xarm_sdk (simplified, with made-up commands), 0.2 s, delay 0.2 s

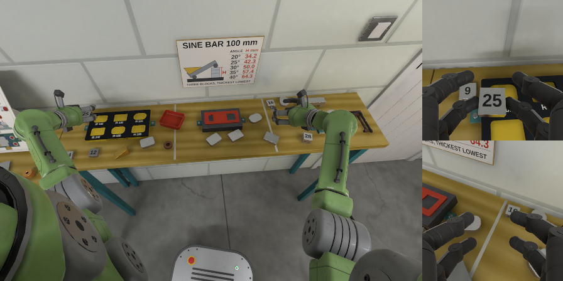R 664 -179 111, 68 46 -57, 60 -79 9, 43, tips 18 -30 147, 18 30 147, -18 30 147, -18 -30 147. L 563 574 90, 75 12 -65, 15 -99 -1, 46, tips 18 31 147, 18 -31 147, -18 -22 146, -18 22 146. Base. Camera 103 11 718, 53 7 -84, 14 -99 0
right.set_servo_cartesian([663.7, -179.4, 110.6, 171.3, -54.6, 44.4])
right.set_gripper_position(291)
right.move_thumb(18.4, -29.6, 146.6)
right.move_index(18.4, 29.6, 146.7)
right.move_middle(-18.4, 29.6, 146.7)
right.move_ring(-18.4, -29.6, 146.7)
left.set_servo_cartesian([563.2, 574.1, 89.6, -179.5, -49.7, 8.1])
left.set_gripper_position(310)
left.move_thumb(18.4, 31.2, 146.9)
left.move_index(18.4, -30.8, 146.7)
left.move_middle(-18.4, -22.4, 146.0)
left.move_ring(-18.4, 22.3, 146.0)
base.move(0.0, 0.0, 0.0)

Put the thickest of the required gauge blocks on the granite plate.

right.set_servo_cartesian([663.0, -179.6, 111.0, 171.2, -54.7, 44.4])
right.set_gripper_position(290)
right.move_thumb(18.4, -29.2, 146.9)
right.move_index(18.4, 29.9, 146.8)
right.move_middle(-18.4, 29.9, 146.8)
right.move_ring(-18.4, -29.9, 146.8)
left.set_servo_cartesian([614.4, 482.0, 97.2, -179.5, -49.9, 8.7])
left.move_thumb(18.4, 31.8, 147.0)
left.move_index(18.4, -30.6, 146.8)
left.move_middle(-18.4, -9.6, 142.0)
left.move_ring(-18.4, 9.6, 142.0)
base.move(0.1, 0.1, 0.0)
